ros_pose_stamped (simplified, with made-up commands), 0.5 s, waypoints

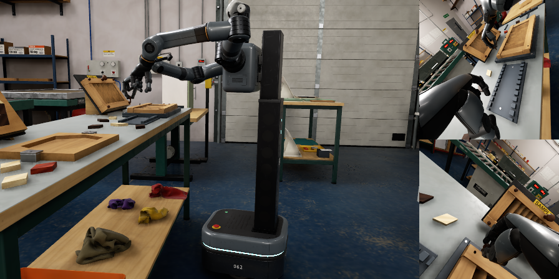R 623 182 961, 0 -1 -100, 98 20 0, 5, tips 16 35 123, 24 58 126, 6 55 124, -14 43 57. L 400 479 995, 0 0 -100, -87 50 0, 26, tips 17 -17 108, 27 -75 109, 6 -43 74, -13 -41 66. Base. Camera -315 1898 1051, 27 -95 -17, -96 -28 2
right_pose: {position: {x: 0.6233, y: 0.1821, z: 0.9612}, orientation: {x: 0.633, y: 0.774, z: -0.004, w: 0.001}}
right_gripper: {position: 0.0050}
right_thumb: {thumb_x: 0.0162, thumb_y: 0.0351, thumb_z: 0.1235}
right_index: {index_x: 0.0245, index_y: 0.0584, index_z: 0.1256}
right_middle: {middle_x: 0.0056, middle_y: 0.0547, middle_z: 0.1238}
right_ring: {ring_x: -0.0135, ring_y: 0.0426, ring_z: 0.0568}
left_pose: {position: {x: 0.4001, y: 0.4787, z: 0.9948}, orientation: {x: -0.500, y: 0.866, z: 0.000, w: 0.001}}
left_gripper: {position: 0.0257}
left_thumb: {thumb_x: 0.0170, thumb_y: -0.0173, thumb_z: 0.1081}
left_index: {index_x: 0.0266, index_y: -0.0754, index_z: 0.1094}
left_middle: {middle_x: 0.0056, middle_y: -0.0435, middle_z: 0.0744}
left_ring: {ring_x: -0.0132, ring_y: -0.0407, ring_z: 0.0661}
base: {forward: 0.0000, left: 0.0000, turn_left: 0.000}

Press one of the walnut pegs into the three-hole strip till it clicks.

right_pose: {position: {x: 0.6244, y: 0.1858, z: 0.9491}, orientation: {x: 0.633, y: 0.774, z: -0.001, w: 0.000}}
right_gripper: {position: 0.0000}
right_thumb: {thumb_x: 0.0192, thumb_y: 0.0471, thumb_z: 0.1205}
right_index: {index_x: 0.0235, index_y: 0.0474, index_z: 0.1216}
right_middle: {middle_x: 0.0056, middle_y: 0.0527, middle_z: 0.1238}
right_ring: {ring_x: -0.0135, ring_y: 0.0427, ring_z: 0.0568}
left_pose: {position: {x: 0.4001, y: 0.4779, z: 0.9950}, orientation: {x: -0.500, y: 0.866, z: 0.000, w: 0.001}}
left_gripper: {position: 0.0256}
left_thumb: {thumb_x: 0.0174, thumb_y: -0.0166, thumb_z: 0.1081}
left_index: {index_x: 0.0269, index_y: -0.0754, index_z: 0.1093}
left_middle: {middle_x: 0.0056, middle_y: -0.0434, middle_z: 0.0744}
left_ring: {ring_x: -0.0133, ring_y: -0.0408, ring_z: 0.0657}
